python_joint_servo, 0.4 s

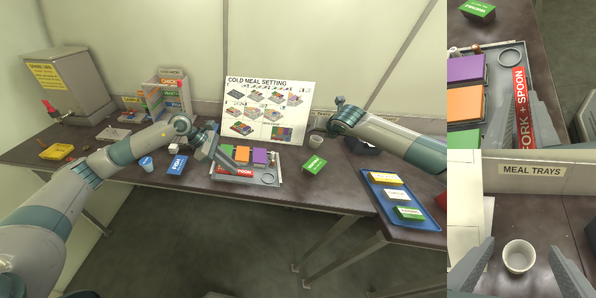R joints 77 45 -78 93 -139 69 63, 827 -328 87, 70 -12 -70, -17 -99 0, 82. L joints 57 39 -55 111 -89 70 -30, 564 43 65, 0 -71 -71, -100 0 0, 22. Torso joints 691. Base. Camera 139 14 543, 73 12 -67, 17 -99 0
right.servo_j([1.344, 0.788, -1.367, 1.630, -2.422, 1.208, 1.106])
right.gripper.move(0.082)
left.servo_j([0.992, 0.686, -0.966, 1.932, -1.545, 1.213, -0.521])
left.gripper.move(0.022)
torso.move(0.691)
base.move(0.000, 0.000, 0.000)

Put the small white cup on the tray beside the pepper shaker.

right.servo_j([1.289, 0.767, -1.371, 1.564, -2.456, 1.132, 1.099])
right.gripper.move(0.074)
left.servo_j([0.942, 0.685, -0.983, 1.916, -1.577, 1.179, -0.562])
left.gripper.move(0.019)
